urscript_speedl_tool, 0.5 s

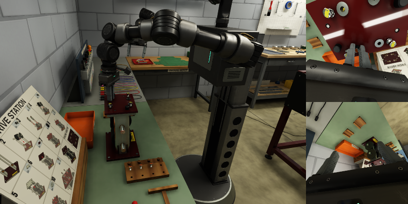R -107 271 1297, -15 88 -45, 95 0 -31, 100. L -183 370 804, 0 100 0, -28 0 -96, 12. Camera 1394, 2 43 90, 100 -4 0

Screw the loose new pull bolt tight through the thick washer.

speedl(in_tool([0.000, 0.000, 0.000, 0.00, 0.00, 0.00]), a=5) # right
rq_move(24) # right
speedl(in_tool([-0.004, 0.009, 0.000, 0.00, -0.01, 1.94]), a=5) # left
rq_move(237) # left
